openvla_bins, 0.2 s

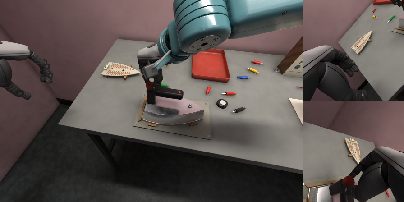R -2 -48 397, 1 63 77, -55 -64 53, 9, tips 16 30 124, 15 64 126, 6 43 66. L -281 -37 347, 0 63 78, -33 73 -59, 42, tips 15 -18 124, 24 -75 125, 6 -75 125. Base. Camera 1205, 0 -63 -77

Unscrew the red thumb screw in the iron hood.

128 128 128 128 83 74 0 128 128 128 128 128 128 128 128 127 128 128 128 128 128 128 113 128 128 128 128 128 128 128 128 128 128 128 128
